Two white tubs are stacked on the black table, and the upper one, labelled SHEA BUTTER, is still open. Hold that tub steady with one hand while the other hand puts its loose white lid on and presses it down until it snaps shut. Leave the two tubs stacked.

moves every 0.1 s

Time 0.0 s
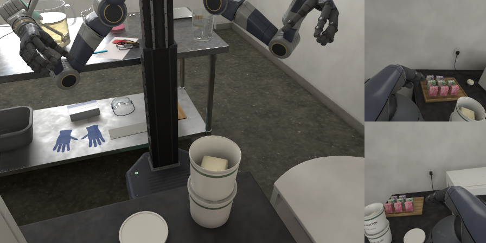C537 R419590437576561478498468405096t515488623i521606624m504606625r487607622l472604602e389638506 L578572441437566458460519590096t515512623i521394624m504394625r487393622l472396602e597614522

R500499501 L500499501
Lt500501499i500498499
Lt500508497i500491496m500495498r500498499
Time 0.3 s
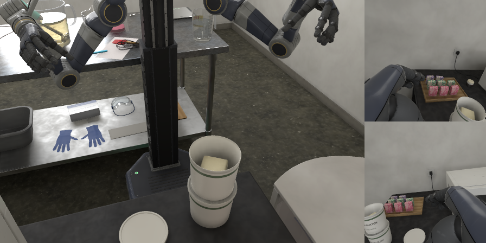C537 R419590437576561478498469405096t515488623i521606624m504606625r487607622l472604602e389638506 L578572441437566458460519590096t515512623i521394624m504394625r487393622l472396602e597613522

Lt499515492i500484491m500490494r500492495l499495497
R500500502 L500500502t501520487i500478485m500481487r500485490l499489492
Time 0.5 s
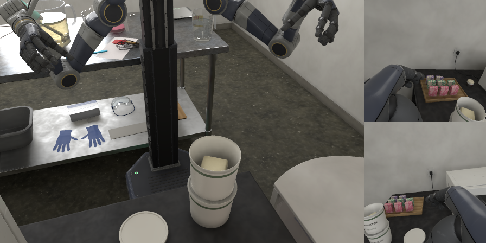C537 R419590437576561478498469405096t515488623i521606624m504606625r487607622l472604602e389638506 L578572441437566458460519590096t515516622i521392623m504391624r487392621l472396602e597613522

Lt500517486m500481486r500483488l498482484
Li500489489l499486487
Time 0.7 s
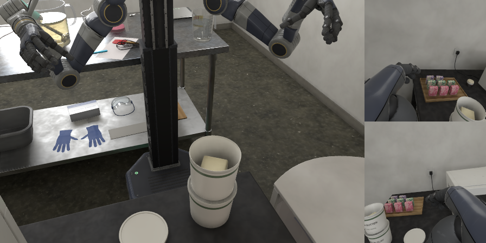C537 R419590437576561478498469405096t515488623i521606624m504606625r487607622l472604602e389638506 L578572441437566458460519590096t516530612i521375613m504376614r487380613l471385595e597614522

Lm500493494r500492494
Lr500494495l499496495
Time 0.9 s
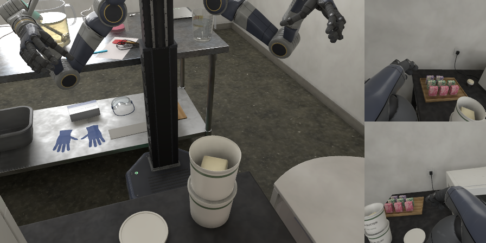C537 R419590437576561478498469405096t515488623i521606624m504606625r487607622l472604602e389638506 L578572441437566458460519590096t515536607i521371608m504371609r487374608l470378587e597614522

Ll499497496
Rt500499499i500502499
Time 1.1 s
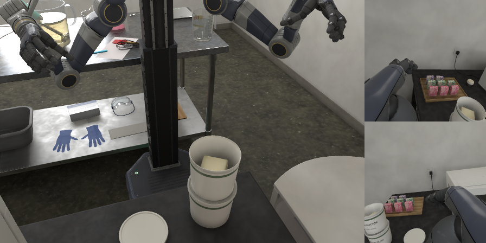C537 R419590437576561478498469405096t515488623i521606624m504606625r487607622l472604602e389638506 L578572441437566458460519590096t515536606i521370607m504370608r487371606l470377586e597614522

Rt500492497i500509496m500505498r500503499
Rt498485492i500517490m500513493r500510495l499505497
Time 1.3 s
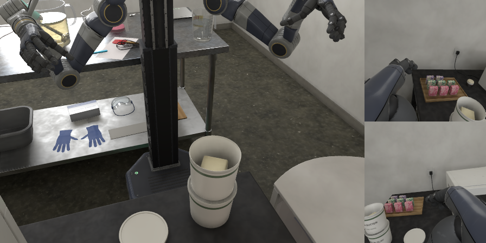C537 R419590437576561478498469405096t515488623i521606624m504606625r487607622l472604602e389638506 L578572441437566458460519590096t515536606i521370607m504370608r487370605l470376585e597614522

Rt499480487i500522484m500520486r500516490l499511492
Rt501483486i500518486m500515488r500517488l498518484
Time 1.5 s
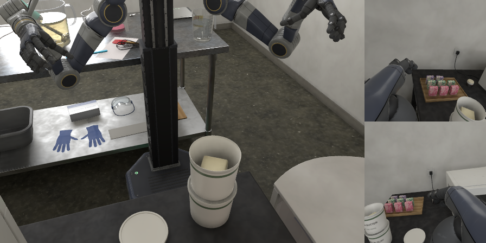C537 R419590437576561478498469405096t514478619i521615620m504615621r487613619l471607601e389638506 L578572441437566458460519590096t515536606i521370607m504370608r487369605l470376585e597614522

Rt500490491i500511490m500510491r500511491l499514487
Rt501496495i500505495m500506495r500507493
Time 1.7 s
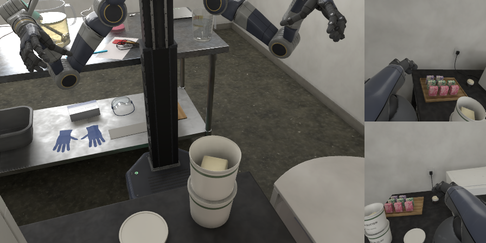C537 R419590437576561478498469405096t515465608i521628609m504626611r487625610l470620589e389638506 L578572441437566458460519590096t515536606i521370607m504370608r487369605l470376585e597614522

Rr500506495l499504495
Rl499503496
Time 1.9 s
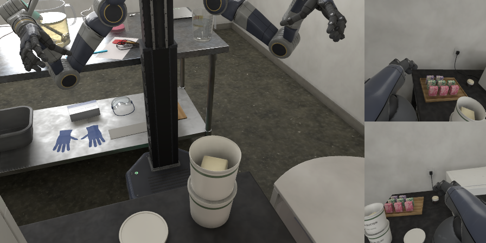C537 R419590437576561478498469405096t515464607i521630607m504629609r487628606l470623586e389638506 L578572441437566458460519590096t515536606i521370607m504370608r487369605l470376585e597614522

R502503498499499502500m500501499 L498502499500500501500
R506508493498498505500 L496507496500500502500
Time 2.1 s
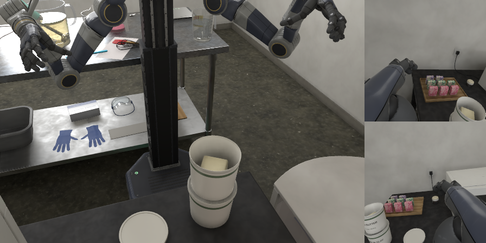C537 R420591437576562478499468405096t515464606i521630607m504630609r487631605l470623585e389638506 L578573440437565458459518590096t515536606i521370607m504370608r487369605l470376585e597614522

R512516487496497509500 L493513493499500503500
R517522481495496513500 L491518489499500504500
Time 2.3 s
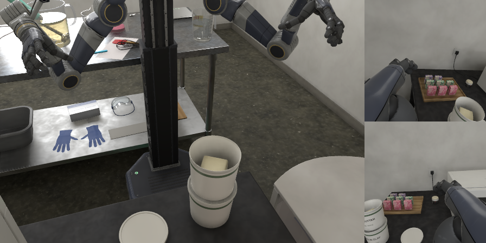C537 R422595434572566478503466406096t515464606i521630607m504630608r487631605l470624585e390639505 L576575439435564458459518589096t515536606i521370607m504370608r487369605l470376585e595617522

R521529476494495517500 L489523485499500506500
R525535471492494520500 L486528482499500507500
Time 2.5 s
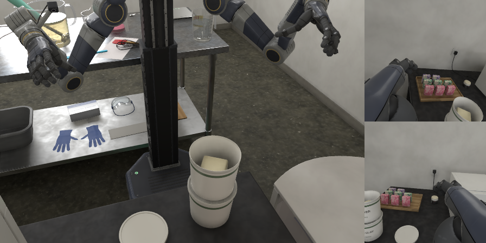C537 R426601428564574478511463408096t515464606i521630607m504630608r487631605l470624585e393640503 L573580435433560457458517589096t515536606i521370607m504370608r487369605l470376585e592621521

R528539468491494521500 L484531481499500508500
R529540467491493522500e511505493 L483531480499500508500
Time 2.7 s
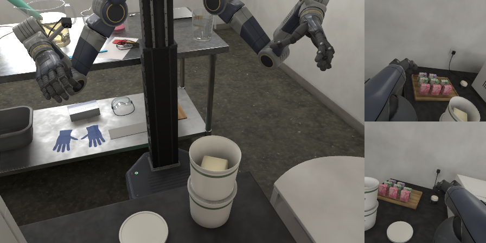C537 R430608423556580477520460410096t515464606i521630607m504630608r487631605l470624585e396642501 L571585432430557457458515589096t515536606i521370607m504370608r487369605l470376585e587627521

R529540467490493523500e509503492 L484531480499500508500
R528541467490493523500e510503491 L484532480499500508500
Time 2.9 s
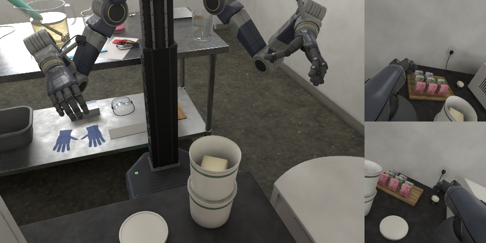C537 R438620413539588473535459416096t515464606i521630607m504630608r487631605l470624585e398642500 L566594426426551457457513589096t515536606i521370607m504370608r487369605l470376585e583632521

R529541468491494522500 L484532480499500508500
R529541468491494522500 L484531480499500508500
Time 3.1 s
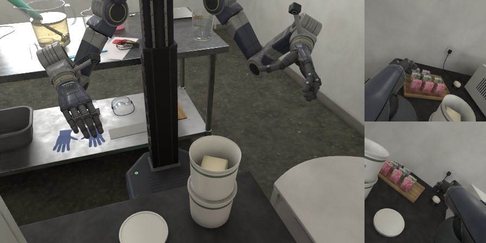C537 R444629405525592469546461420096t515464606i521630607m504630608r487631605l470624585e400643497 L562601421423546457457510589096t515536606i521370607m504370608r487369605l470376585e579636522

R529541467490493523500 L484532481499500508500
R529542467490493523500 L484532480499500508500
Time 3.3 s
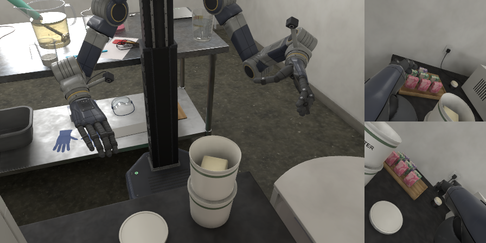C537 R449639398511593464557464426096t515464606i521630607m504630608r487631605l470624585e403643494 L559608416420541457456508590096t515536606i521370607m504370608r487369605l470376585e574639522

R529542468490493522500 L484531480499500508500
R528542468490493522500e512493479 L484531480499500507500
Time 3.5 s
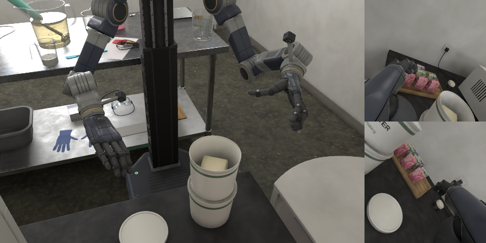C537 R455648390498591458567470432096t515464606i521630607m504630608r487631605l470624585e405642490 L555615411417536457456506590096t515536606i521370607m504370608r487369605l470376585e570641522

R528542467490493522500e514491476 L484532481499500507500
R528542467490493522500e519491474 L484531480499500508500
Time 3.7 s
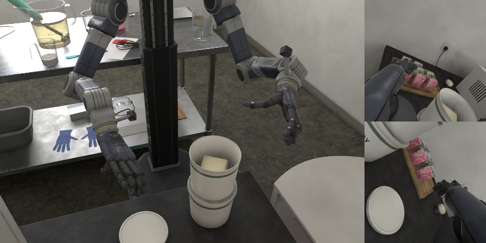C537 R461657382485586452575478437096t515464606i521630607m504630608r487631605l470624585e408640485 L551622407415531457456504590096t515536606i521370607m504370608r487369605l470376585e567643521

R526539471491494520500e522491476 L485529482499500508500
R522533476492495517500 L488524485499500506500
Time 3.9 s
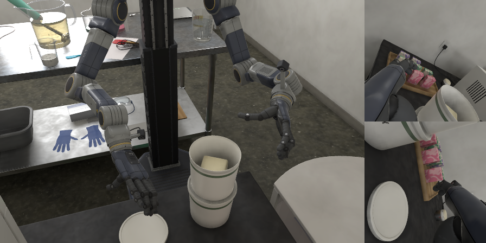C537 R466666375474580446581487442096t515464606i521630607m504630608r487631605l470624585e413638479 L548628402413526457456502590096t515536606i521370607m504370608r487369605l470376585e564644520

R517525482494496513500 L491518489500499504500
R512517487495497510500 L493513493500499503500
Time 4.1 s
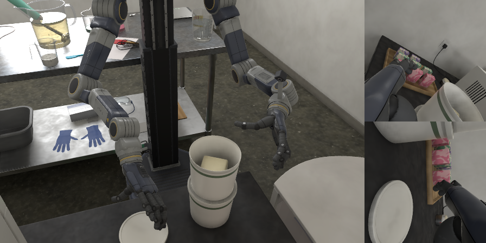C537 R470672370467574442584494446096t515464606i521630607m504630608r487631605l470624585e417636475 L545633399413523457456501590096t515536606i521370607m504370608r487369605l470376585e563644519

R506509492497498506500 L495507497500500502500
R502503497 L497502499500500501500
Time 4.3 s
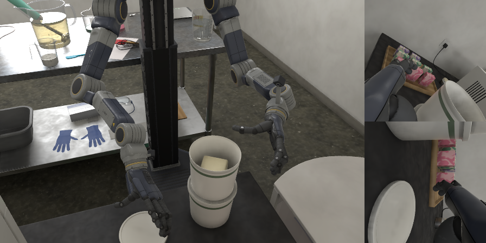C537 R472675368464571439585497447096t515464606i521630607m504630608r487631605l470624585e420636474 L544635398412521457456500590096t515536606i521370607m504370608r487369605l470376585e562644519

hold
hold
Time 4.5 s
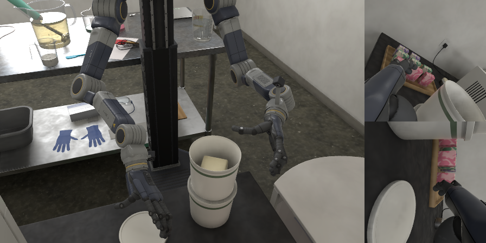C537 R472675368465571439585497447096t515464606i521630607m504630608r487631605l470624585e420635473 L544635398412521457456500590096t515536606i521370607m504370608r487369605l470376585e562644518

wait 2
L500499502
R499499502 L500498503
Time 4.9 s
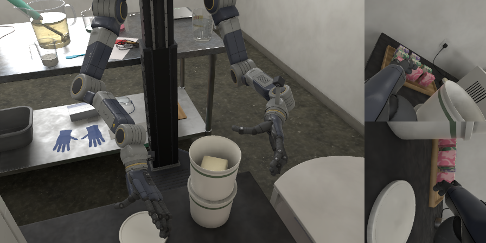C537 R472675368465571439585497447096t515464606i521630607m504630608r487631605l470624585e420635474 L544635398412521457456500590096t515536606i521370607m504370608r487369605l470376585e562644519

hold
hold
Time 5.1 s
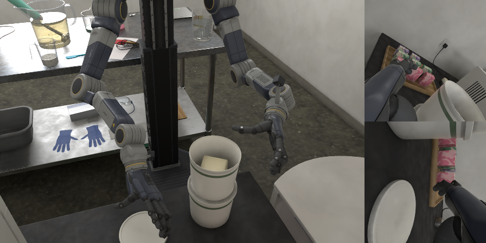C537 R472675368465571439585497447096t515464606i521630607m504630608r487631605l470624585e420636474 L544635398412521457456500590096t515536606i521370607m504370608r487369605l470376585e562644519

L500499501
hold
R501501501
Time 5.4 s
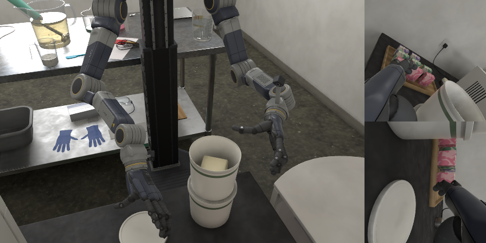C537 R472675368465571439585497447096t515464606i521630607m504630608r487631605l470624585e420636474 L544635398412521457456500590096t515536606i521370607m504370608r487369605l470376585e562644519

R502508501
R503516502
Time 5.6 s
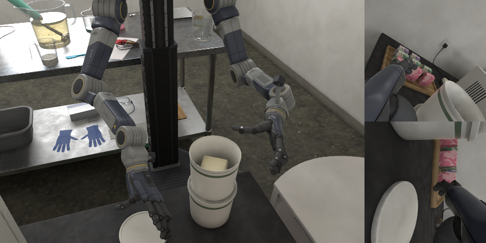C537 R472677368465571439585497447096t515464606i521630607m504630608r487631605l470624585e421636474 L544635398412521457456500590096t515536606i521370607m504370608r487369605l470376585e562644519

R503521502
R503523502
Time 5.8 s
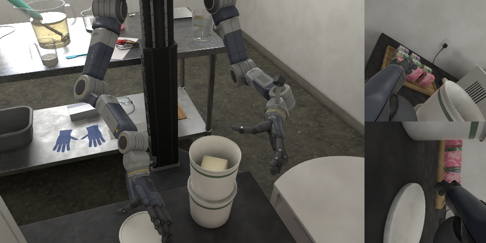C537 R473683368465571439585497447096t515464606i521630607m504630608r487631605l470624585e422637474 L544635398412521457456500590096t515536606i521370607m504370608r487369605l470376585e562644519

R502519501
R501513501
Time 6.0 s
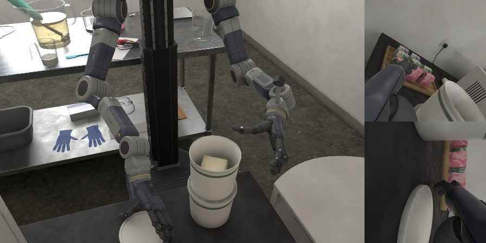C537 R473686368465571439585497447096t515464606i521630607m504630608r487631605l470624585e424638475 L544635398412521457456500590096t515536606i521370607m504370608r487369605l470376585e562644519

R500506502
hold
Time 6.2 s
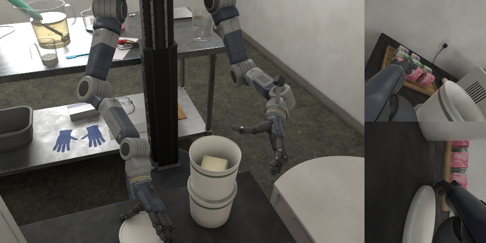C537 R474687368465571439585497447096t515464606i521630607m504630608r487631605l470624585e424638475 L544635398412521457456500590096t515536606i521370607m504370608r487369605l470376585e562644519

hold
Rt501504504i500493505m500495504r500494505l502495506
Rt501512510i500487511m500488510r500487510l502489511
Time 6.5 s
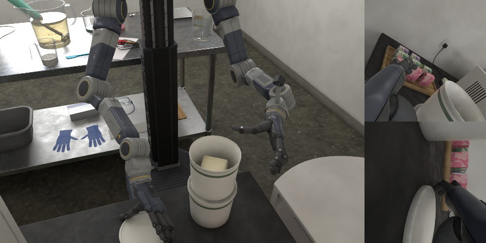C537 R473688368465571439585497447096t515464606i521630607m504630608r487631605l470624585e424638475 L544635398412521457456500590096t515536606i521370607m504370608r487369605l470376585e562644519

Ri500487510m500488510r500487510
Rt501508507i500493505r500494504l501498502
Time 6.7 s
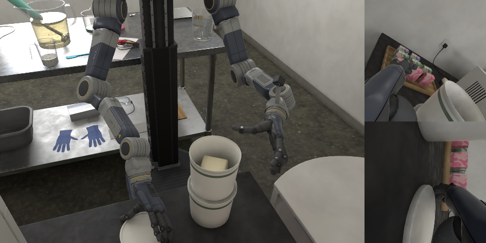C537 R474687368465571439585497447096t513469612i520624614m504621616r487620613l472613596e424638475 L544634398412521457456500590096t515536606i521370607m504370608r487369605l470376585e562644519

Rt502500500i500498499m500504496
Ri500498500m500505495
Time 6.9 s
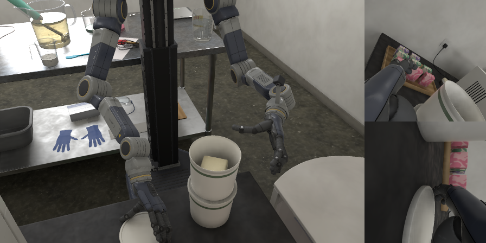C537 R474687368465571439585497447096t513470613i520623614m504619617r487619614l472615594e424638475 L544635398412521457456500590096t515536606i521370607m504370608r487369605l470376585e562644519

Rt502500498
Rt503506503i501493504m500497501r500496503l500497503
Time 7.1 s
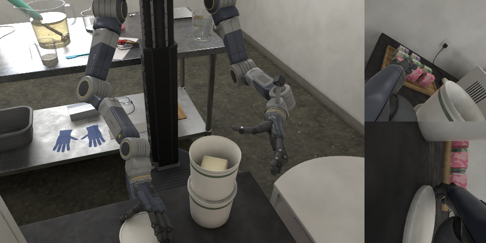C537 R474687368465571439585497447096t513469611i520623613m504623614r487620613l472616593e424638475 L544635398412521457456500590096t515536606i521370607m504370608r487369605l470376585e562644519

Rm500496503
Rt502505504i501494503m500497502
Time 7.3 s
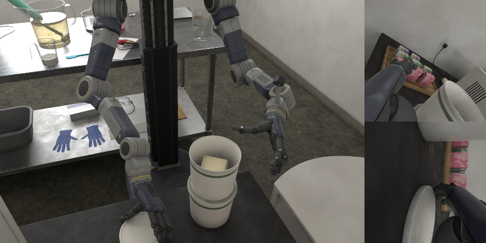C537 R474687368465571439585497447096t513469611i520623613m504622614r487618615l472615594e424638475 L544635398412521457456500590096t515536606i521370607m504370608r487369605l470376585e562644519

Ri501495503
Ri501494503
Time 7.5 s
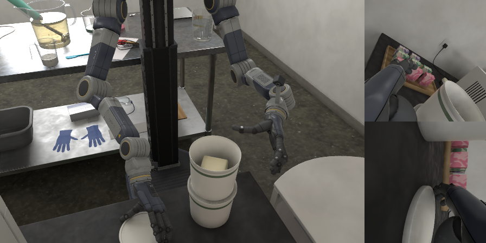C537 R474687368465571439585497447096t514470613i520622613m504620616r487616616l472613596e424638475 L544634398412521457456500590096t515536606i521370607m504370608r487369605l470376585e562644519

Rt502504502
Rt502504502i501493504m500499501l500499501
hold
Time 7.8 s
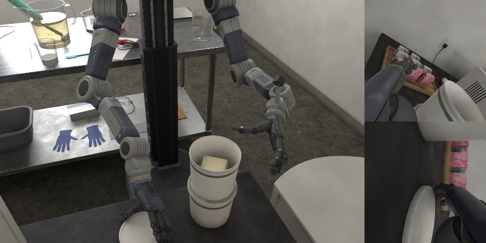C537 R473687368465571439585497447096t513474615i520622614m504620616r487616617l472613596e424638475 L544634398412521457456500590096t515536606i521370607m504370608r487369605l470376585e562644519

Ri500491505m500498501r500499501
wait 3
R499501500
R499500500t504501500m500499501l500499501
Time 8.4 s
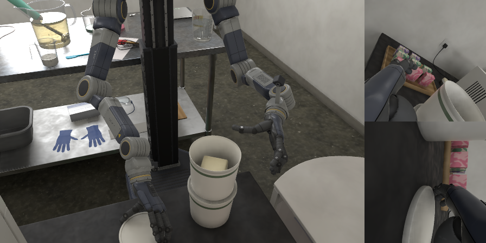C537 R473687368465571439585497447096t513474615i520622614m504618617r487615617l472612597e424638475 L544635398412521457456500590096t515536606i521370607m504370608r487369605l470376585e562644519

hold
R500499500
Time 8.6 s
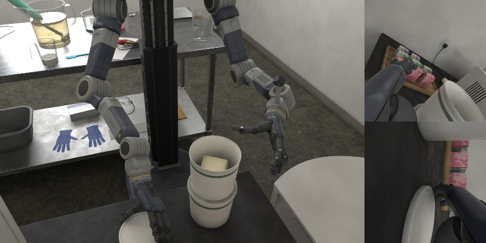C537 R473687368464571439585497447096t514475615i521622614m504618617r487615617l472611598e424638475 L544635398412521457456500590096t515536606i521370607m504370608r487369605l470376585e562644519

R500499501
R500499501
hold
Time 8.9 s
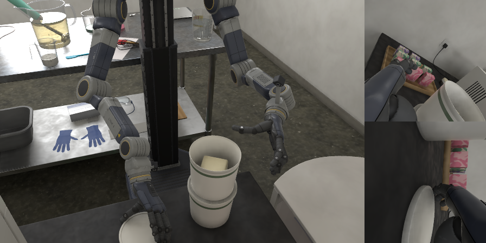C537 R473687368464571439585497447096t514475615i521622614m504618617r487615617l472611598e424638475 L544635398412521457456500590096t515536606i521370607m504370608r487369605l470376585e562644519

R500498501
hold
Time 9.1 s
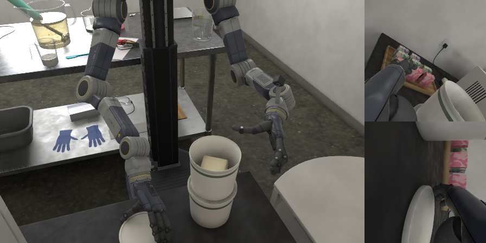C537 R473686368465571439585497447096t515475615i521622614m504618617r487615617l472611598e424638475 L544635398412521457456500590096t515536606i521370607m504370608r487369605l470376585e562644519

R500498501t501500500i499490505
hold
hold
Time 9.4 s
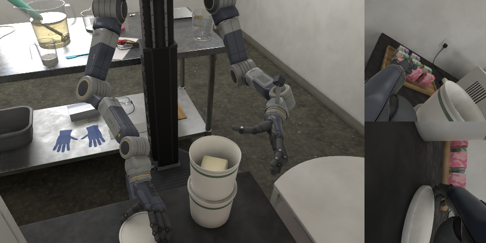C537 R474686368465571439585497447096t516474615i521622614m504618617r487615617l472611598e424638475 L544635398412521457456500590096t515536606i521370607m504370608r487369605l470376585e562644519

R499498501
Rt499501501i500490505
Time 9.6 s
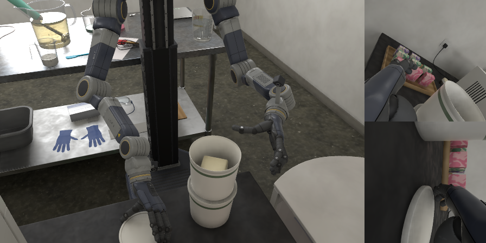C537 R473686368465571439585497447096t516474615i521622615m504618617r487615617l472611598e424638475 L544635398412521457456500590096t515536606i521370607m504370608r487369605l470376585e562644519

R500498501
R500498501
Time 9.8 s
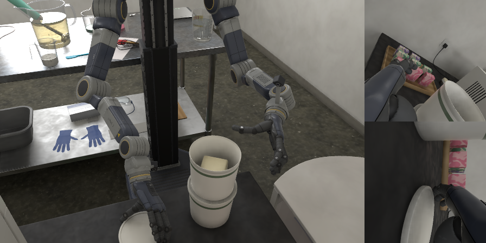C537 R473686368465571439585497447096t516474615i521621615m504618617r487615617l472611598e424638475 L544635398412521457456500590096t515536606i521370607m504370608r487369605l470376585e562644519

R500497501
R500497501
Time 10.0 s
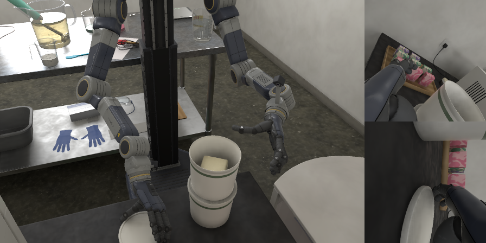C537 R473686368465571439585497447096t515474615i521621615m504618617r487615617l472611598e424638475 L544635398412521457456500590096t515536606i521370607m504370608r487369605l470376585e562644519

R500497501
R499496501
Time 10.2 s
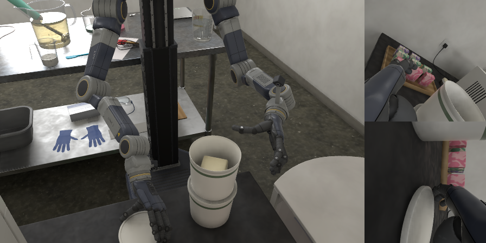C537 R474685368465571439585497447096t515474615i521621615m504618617r487615617l472611598e424638475 L544635398412521457456500590096t515536606i521370607m504370608r487369605l470376585e562644519

R499495501
R500494501
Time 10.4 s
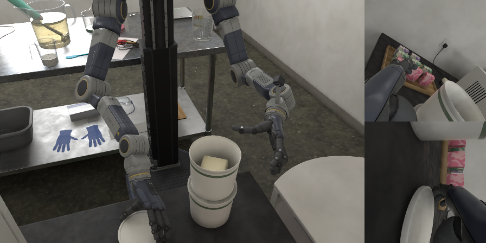C537 R473684368465571439585497447096t515474615i521621615m504618617r487615617l472611598e423638475 L544635398412521457456500590096t515536606i521370607m504370608r487369605l470376585e562644519

R500492501
R500492502
